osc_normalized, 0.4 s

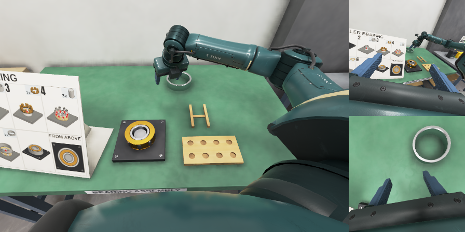R 577 -304 116, 45 -8 -89, -17 -99 0, 72. L 288 317 309, 56 -83 -7, -83 -56 3, 110. Base. Head -31 48. Camera 97 -41 497, 57 -35 -74, -52 -85 0

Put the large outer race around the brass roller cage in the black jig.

[0.334, -0.479, -0.106, -0.012, -0.030, -0.168, -0.31, 0.000, 0.000, 0.000, 0.000, 0.000, 0.000, -1.00, 0.000, 0.000, 0.000, 0.000, 0.000]
